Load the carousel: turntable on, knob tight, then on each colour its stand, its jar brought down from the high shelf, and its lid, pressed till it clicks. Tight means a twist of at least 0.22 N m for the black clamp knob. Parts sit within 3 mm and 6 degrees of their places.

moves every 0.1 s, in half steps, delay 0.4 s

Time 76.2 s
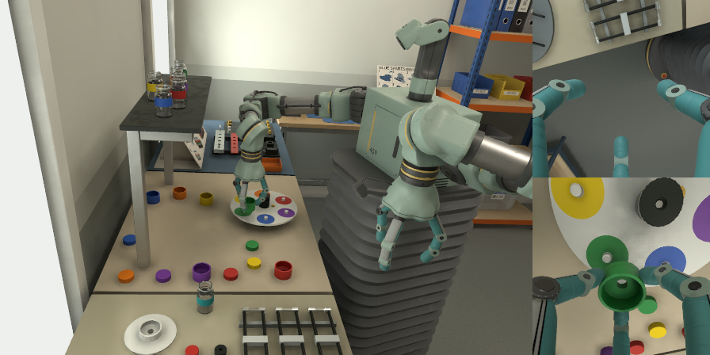C526 R495654526500600501569500427042t500472645i526515646m475515646e502596596 L568605401500600500467500594084t500550647i544475647m456475647e631561375

R502498502
hold
R502504502498500500500
R501514504
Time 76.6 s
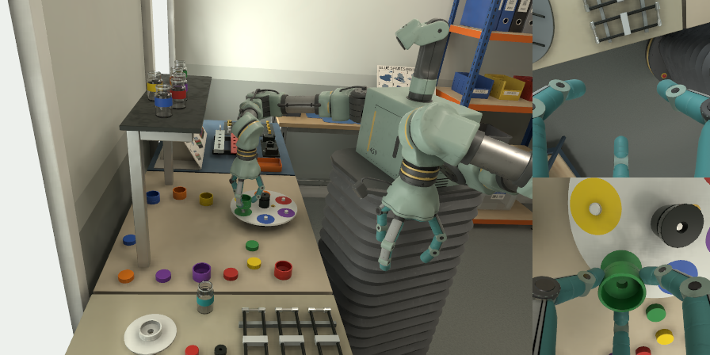C526 R493655529500600501569501427042t500472645i526515646m475515646e503596598 L568605401500600500467500594084t500550647i544475647m456475647e631561375

R501522504
R501522504
R502520502
R502516500
R502514500
R500510502
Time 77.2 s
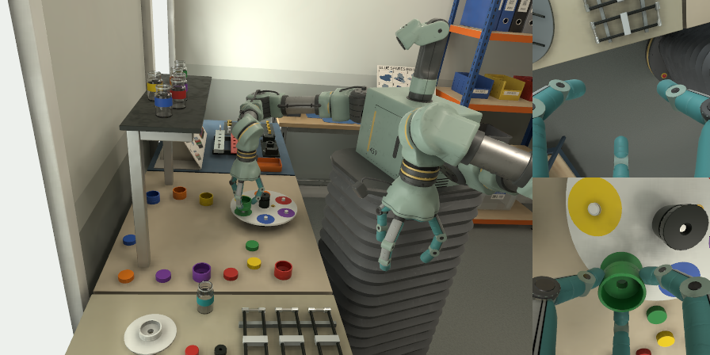C526 R493658529500600500569500427042t500472645i526515646m475515646e503598599 L568605401500600500467500594084t500550647i544475647m456475647e631561375

R502506502
hold
R502502502
hold
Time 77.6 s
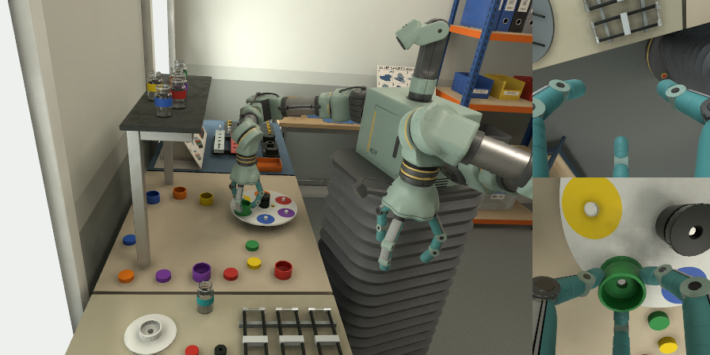C526 R493661529500600500569500427042t500472645i526515646m475515646e504599599 L568605401500600500467500594084t500550647i544475647m456475647e631561375

hold
R502500502t500510497i486492495m514493495
R502498502t500499500i499500500m501500500
Rt500499500i501501500m499501500
R502494502t500498500i502501500m498501500
R502482502t500497500i503502500m497502500
R501466504t500492500i507504500m493504500
R493458511498504500500t500486500i511506500m489506500
R481460523500508500500
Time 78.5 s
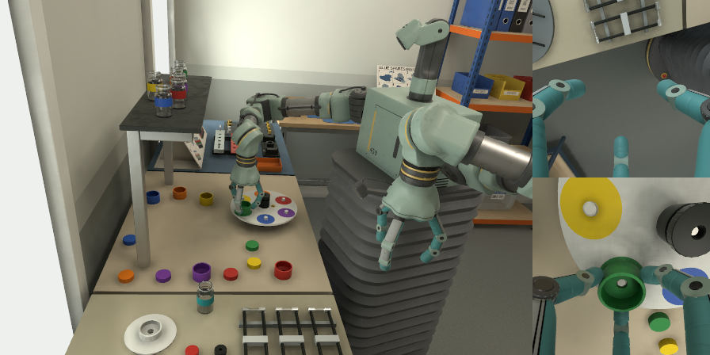C526 R493661529500600500569500427046t500470646i527516646m473516646e504599598 L568605401500600500467500594084t500550647i544475647m456475647e631561375

R459472542500516498500
R436486561500522498500
R418498576499530496500t500499501
R407508584500532498500
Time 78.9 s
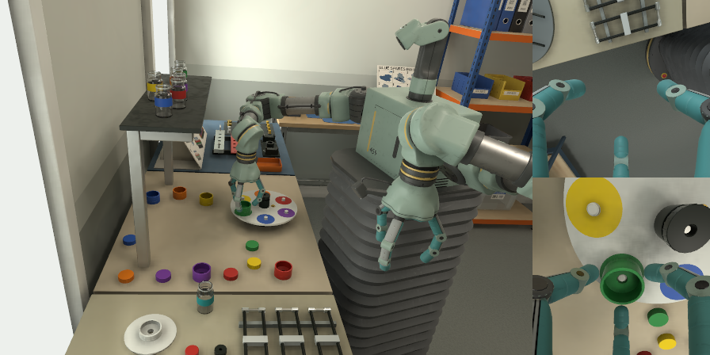C526 R493656529500600500568500427065t500460646i535520646m465520646e504596600 L568605401500600500467500594084t500550647i544475647m456475647e631561375

R403518586500532500500m500500501
R405528584500530502500
R416532576500526502500
R428534564501520504500
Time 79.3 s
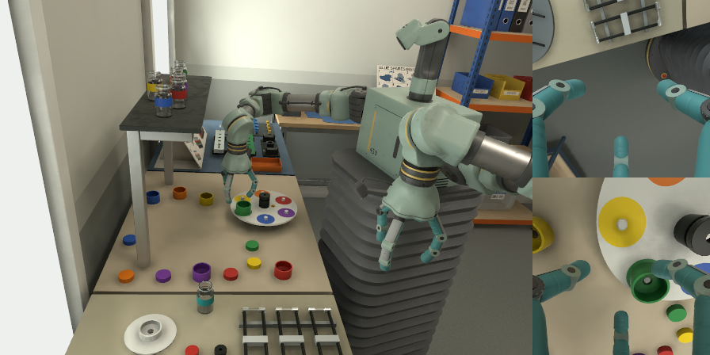C526 R482654539501600500558499418074t500455646i539522646m461522646e506595606 L568605401500600500467500594084t500550647i544475647m456475647e631561375

R446528550501514504500
R465520535
R480510519500504502500
hold
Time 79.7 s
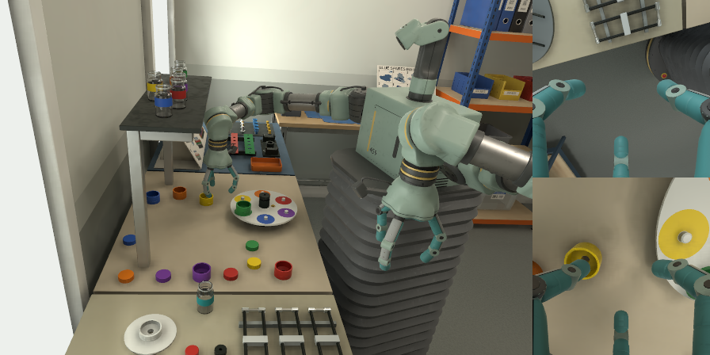C526 R467659552502600499544499410074t500455647i539522646m461522647e508596609 L568605401500600500467500594084t500550647i544475647m456475647e631561375

hold
hold
hold
R502498502
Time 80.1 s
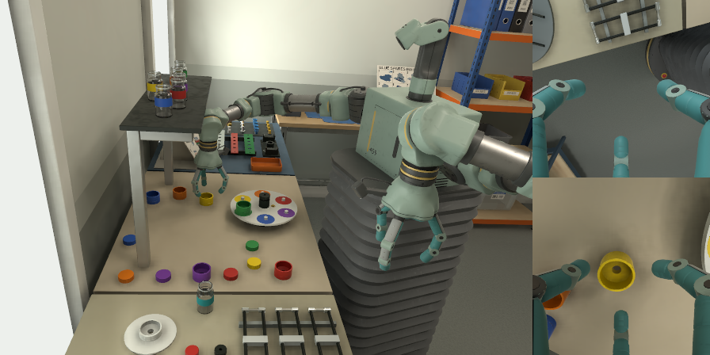C526 R461663557500600499539499408074t500455647i539522646m461522647e508597610 L568605401500600500467500594084t500550647i544475647m456475647e631561375

R500504502t500505500i496498501m505497500
R500514502
R498524502502500502500t500505500
R500532500t500506500i495498500m505497500
R500532500t500506500i495497500m505497500
R502528502500500500500t500506500i495497500m505497500
